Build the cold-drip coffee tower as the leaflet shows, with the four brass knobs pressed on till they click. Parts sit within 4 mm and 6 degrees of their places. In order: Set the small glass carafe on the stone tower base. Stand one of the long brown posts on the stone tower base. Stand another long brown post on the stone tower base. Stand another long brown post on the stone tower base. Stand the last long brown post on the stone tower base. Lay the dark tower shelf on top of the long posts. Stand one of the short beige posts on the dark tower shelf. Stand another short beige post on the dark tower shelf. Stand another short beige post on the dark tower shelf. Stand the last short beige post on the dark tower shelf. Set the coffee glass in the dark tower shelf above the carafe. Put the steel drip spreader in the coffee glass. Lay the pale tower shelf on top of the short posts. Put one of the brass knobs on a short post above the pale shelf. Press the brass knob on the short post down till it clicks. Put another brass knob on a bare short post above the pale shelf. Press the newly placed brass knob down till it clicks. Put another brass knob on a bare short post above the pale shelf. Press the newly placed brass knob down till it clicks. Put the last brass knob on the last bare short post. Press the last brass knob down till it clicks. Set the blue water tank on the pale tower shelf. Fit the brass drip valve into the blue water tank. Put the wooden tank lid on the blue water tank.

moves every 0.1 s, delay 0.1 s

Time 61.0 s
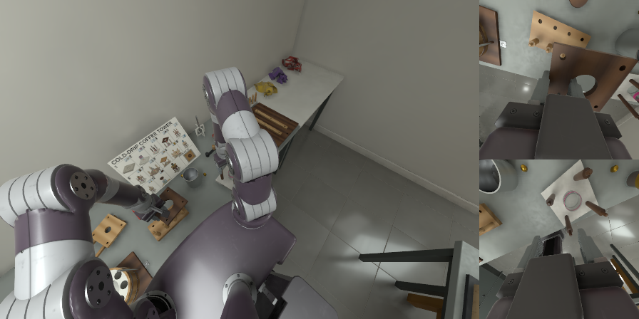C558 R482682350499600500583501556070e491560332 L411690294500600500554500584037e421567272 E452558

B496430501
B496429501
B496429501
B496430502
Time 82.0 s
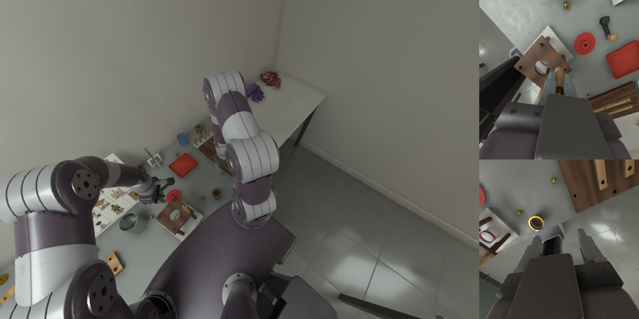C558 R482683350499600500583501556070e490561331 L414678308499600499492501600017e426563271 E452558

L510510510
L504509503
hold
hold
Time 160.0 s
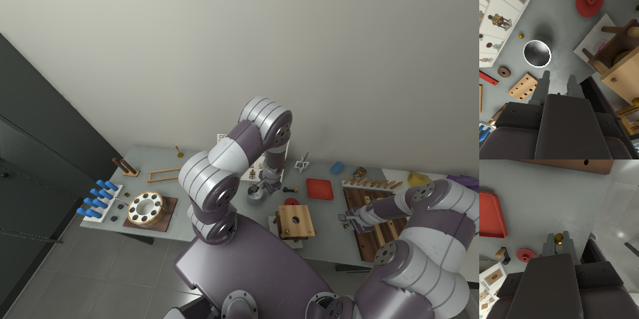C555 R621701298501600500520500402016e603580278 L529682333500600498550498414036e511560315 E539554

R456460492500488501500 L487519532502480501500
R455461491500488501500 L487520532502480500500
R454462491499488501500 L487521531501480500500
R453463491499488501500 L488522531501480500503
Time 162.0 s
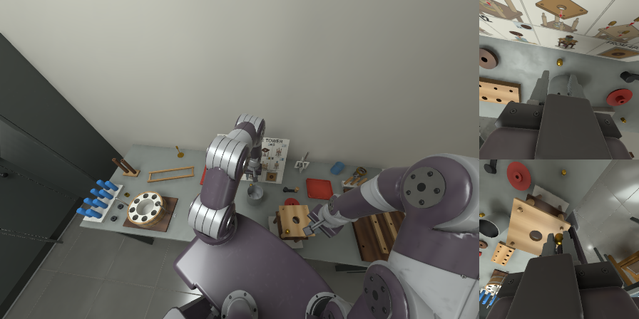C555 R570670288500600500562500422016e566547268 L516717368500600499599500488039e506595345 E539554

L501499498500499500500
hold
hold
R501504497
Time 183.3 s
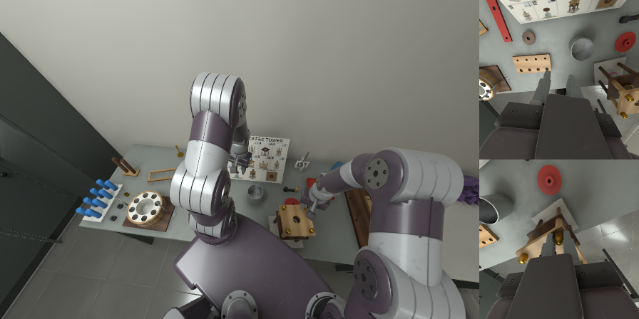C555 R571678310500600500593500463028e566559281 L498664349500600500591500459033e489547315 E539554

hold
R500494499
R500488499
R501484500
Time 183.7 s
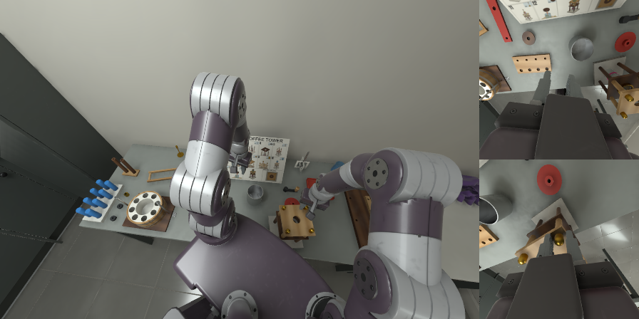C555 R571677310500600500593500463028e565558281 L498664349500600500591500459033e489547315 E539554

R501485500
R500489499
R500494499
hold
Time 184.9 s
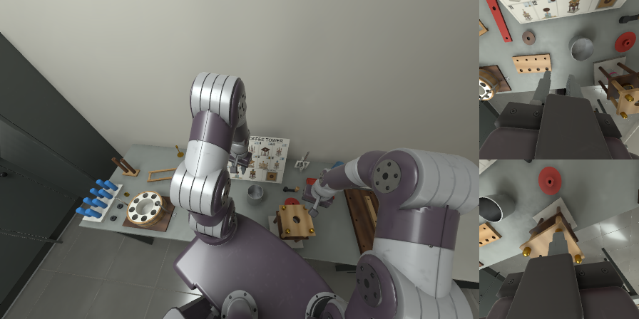C555 R571672311500600500593500463000e565555278 L498664349500600500591500459033e489547315 E539554

R500509498
R500511497
R500514497
R500515497
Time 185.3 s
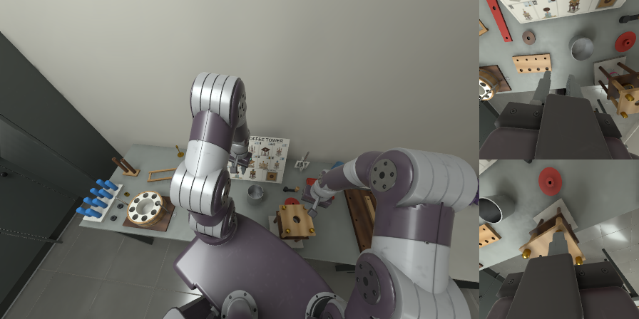C555 R571673312500600501593500463000e566556279 L498664349500600500591500459033e490547316 E539554

hold
hold
R501506497498500501500
R501497497
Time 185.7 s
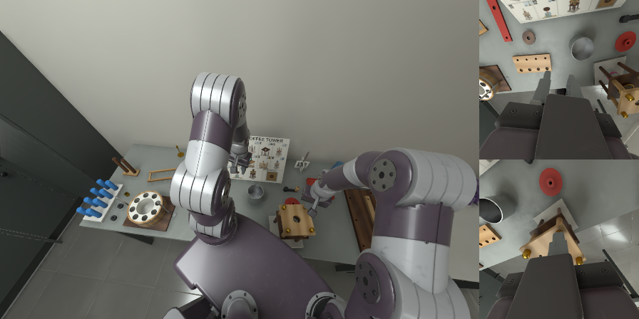C555 R571673312501600502593500463000e566556280 L498664349500600501591500459033e490547316 E539554

R501488499
R500480500
R499481498
R499488497
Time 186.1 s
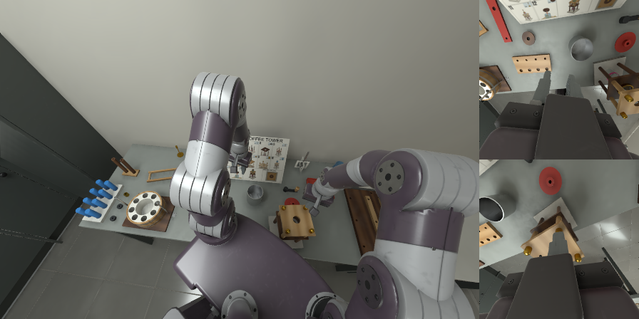C555 R571669311500600500593500463000e564553276 L498664349500600500591500459033e489547314 E539554

R500494499
R501498500
hold
hold
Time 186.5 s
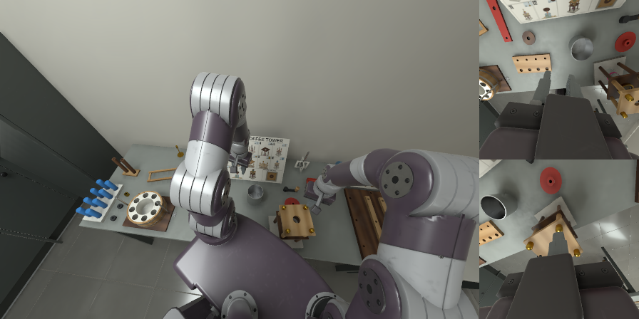C555 R571666311500600500593500463000e564551274 L498664349500600500591500459033e489547315 E539554

hold
hold
hold
R500500497
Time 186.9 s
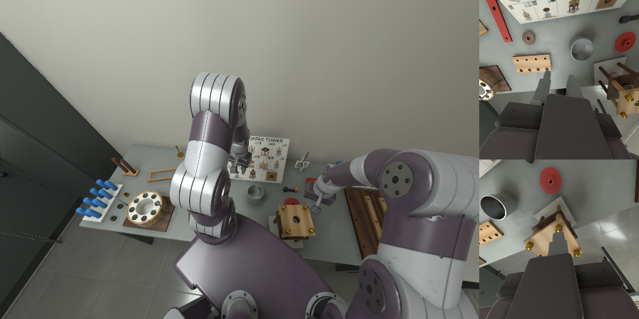C555 R571666311500600500593500463000e564551274 L498664349500600500591500459033e489547315 E539554

hold
hold
hold
B502499503
B508498513
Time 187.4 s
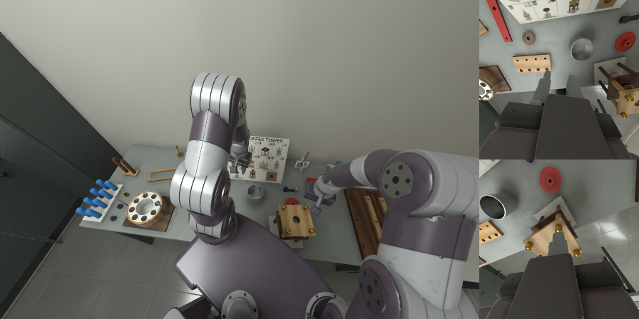C555 R571666310500600500593500463000e564551274 L498664349500600500591500459033e489547315 E539554

B516495528
R501500501 B525493544
B532491556
B538491565
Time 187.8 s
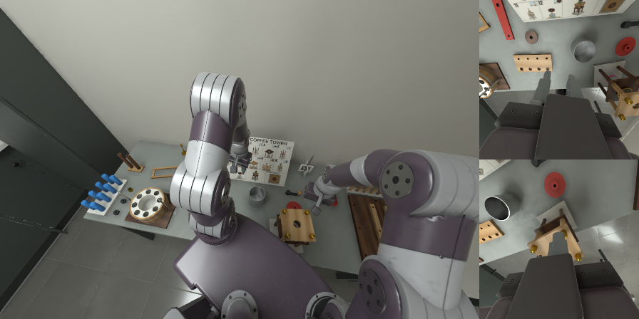C555 R571666311500600500593500463000e566551275 L499664350500600501591500459033e490547316 E539554

B542490572
B544489576
B544489576
B542490573
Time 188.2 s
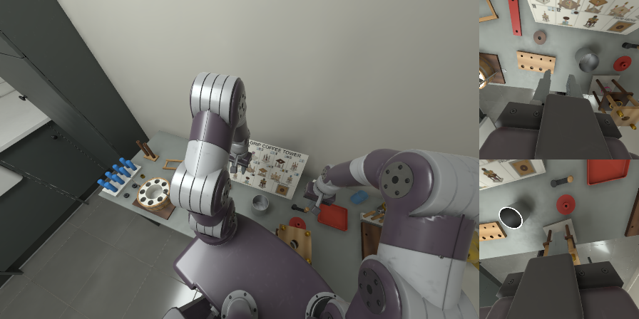C555 R571666311500600500593500463000e564551274 L498664349500600500591500459033e489547315 E539554

B538491566
B532492556
B525493543
B517495529
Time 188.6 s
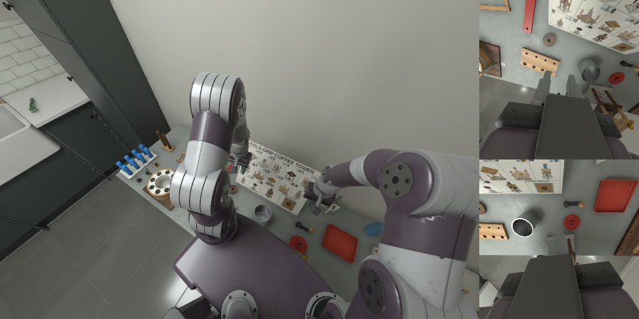C555 R570666310500600500593500463000e563551273 L498664349500600500591500459033e488547314 E539554

B508498515
hold
hold
hold
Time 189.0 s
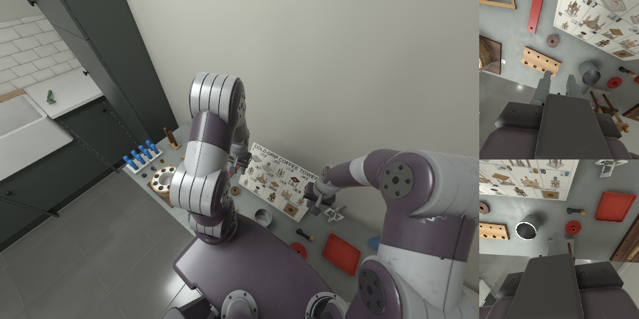C555 R570666310500600500593500463000e563551273 L497664348500600500591500459033e488547314 E539554

hold
hold
R513496496500500500510
R525494492500500500518
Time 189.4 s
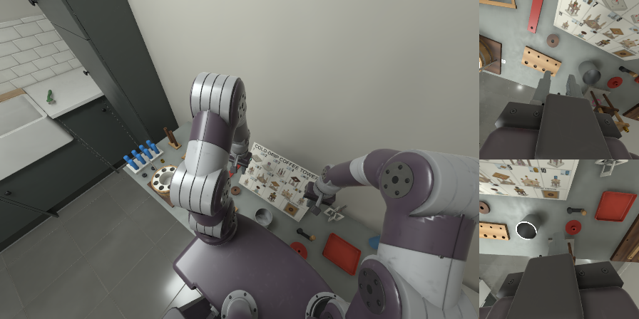C555 R571666311500600500593500463000e564551274 L498664349500600500591500459033e489547315 E539554

R538498488
R547505486500500500512
R553512486
R554517485500500499511
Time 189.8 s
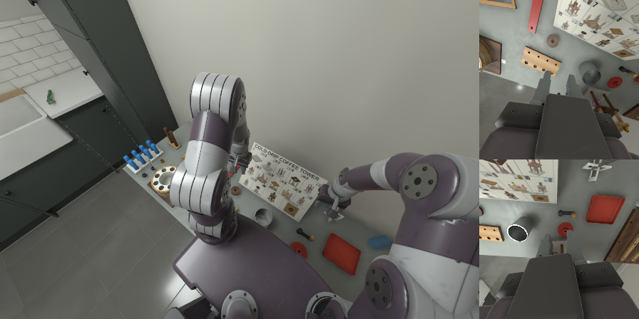C555 R585666307499600500593501463030e573551272 L498664349500600500591500459033e489547315 E539554

R553521485
R552523485500500499512
R551524485
R551524485500500499511
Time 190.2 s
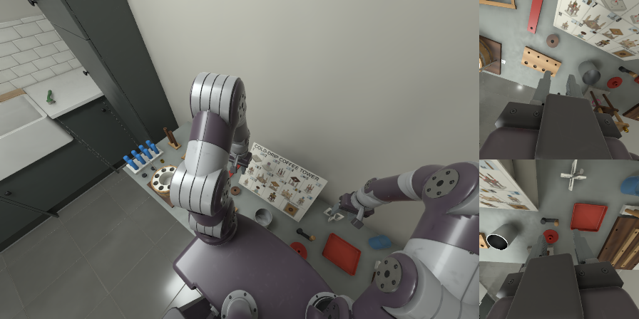C555 R607674302499600500593501463053e587559272 L498664349500600500591500459033e489547315 E539554

R551525486
R550526486500500499511
R550527486
R549527486500500499503
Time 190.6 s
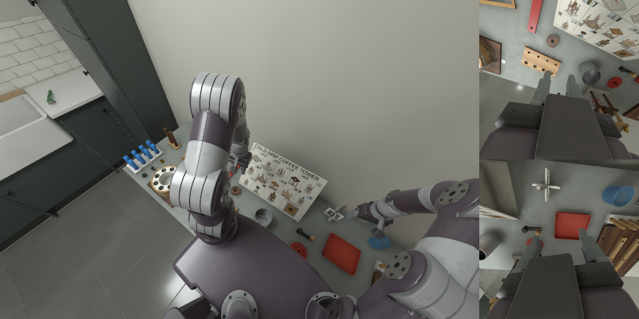C555 R628684297499600500593501463075e602570271 L498664349500600500591500459033e489547315 E539554

R549528486
R549528486
R549529487
R548528487
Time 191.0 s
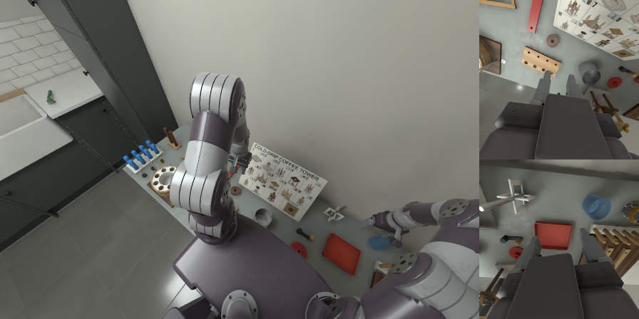C555 R649696292498600500593501463078e615585267 L498664349500600500591500459033e489547315 E539554

R544527488
R539524489
R530519492
R520513494
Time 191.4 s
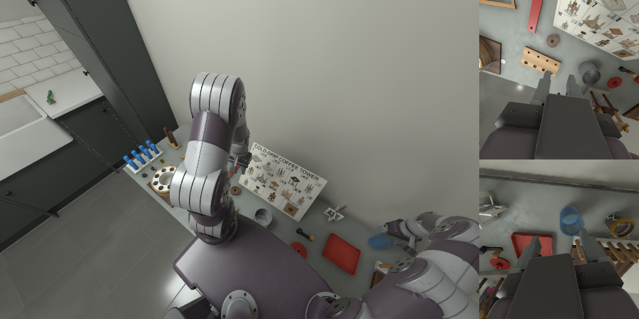C555 R667707287498600500593501463078e623604262 L498664349500600500591500459033e488547315 E539554

R510506497
hold
hold
hold
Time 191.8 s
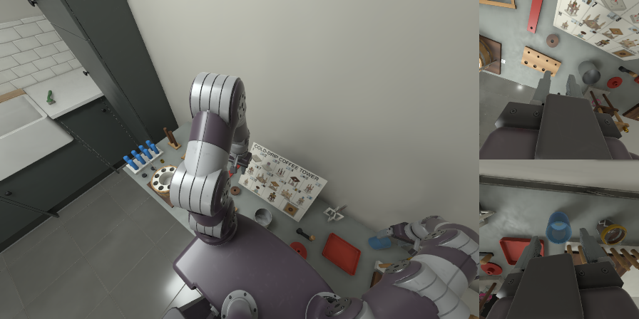C555 R673710286499600500593501463078e625612261 L498664349500600500591500459033e488547315 E539554

hold
R499499500
R499499502
hold
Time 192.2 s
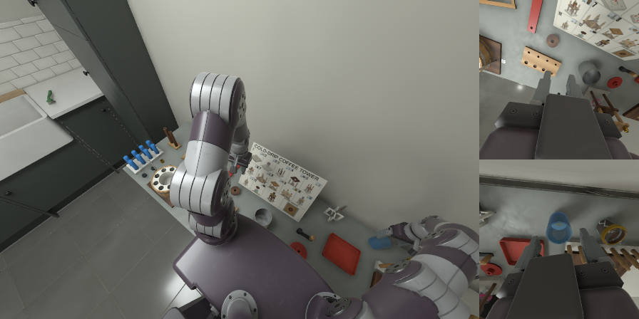C555 R673710286499600500593500463078e625611261 L498664349500600500591500459033e488547315 E539554

hold
hold
R497508497501499499500 L493495504500497500500
R496517495 L487492509500493500500
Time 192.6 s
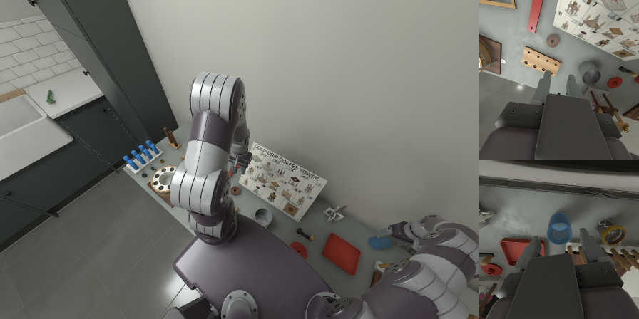C555 R673711286500600500593500463078e625612261 L498664349500600500591500459033e488547315 E539554

R496523495 L480494514500489500500
R499522498 L475500518500486500500
R499520499 L470506522500484500500
R499516500500500500476 L467509525501483500500
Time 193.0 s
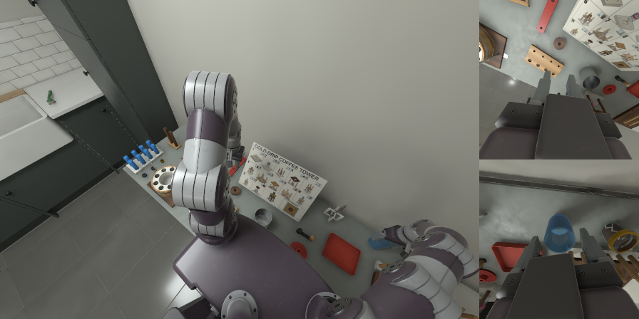C555 R673720285500600500593500464078e625619261 L489663356500600500597500475033e485547317 E539554

R499509500 L464511527502483500500
R499500500 L463513528504483501500
R497490498501501499500 L462514530506483501500
R495479497501502499500 L462515531508484501500
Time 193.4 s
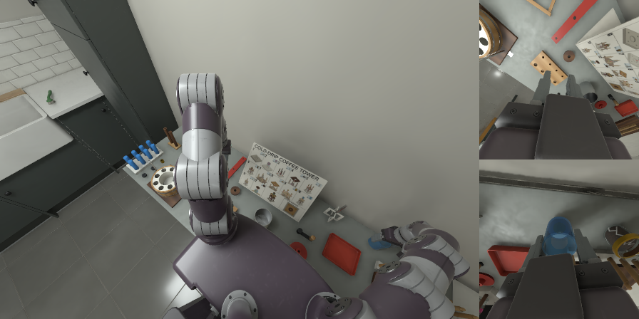C555 R672723285500600500593500464058e625624260 L475668367500600503600500500033e478552325 E539554

R486470493500505500500 L459517532508484501500
R476467488500507500500 L457519532509485502500
R468464484500509500500 L455520534509486503500
R463463482499510501500 L455520535509488503500
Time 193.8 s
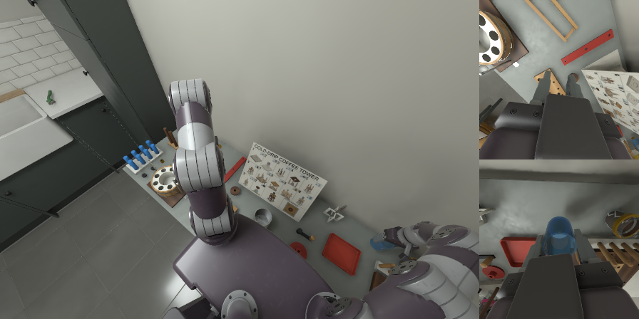C555 R666712282501600501590499457058e625606260 L459675380497599514598500522033e469560333 E539554

R461464481499511502500 L455521535510490503500
R461465480499511502500 L456521535510492503500
R461466479500511501500 L456522535509493504500
R461467479500511501500 L455522534509493504500
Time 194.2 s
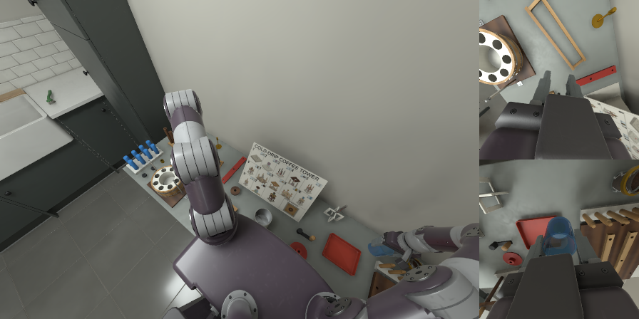C555 R650698274501600501582500443058e620584257 L441684395491597524594499535033e460571341 E539554

R459469479500511501500 L456522534509494504500
R458470479499510501500 L456523534509495504500
R458472478499510501500 L456524534509495505500
R458475478500510501500 L457524533509495505500
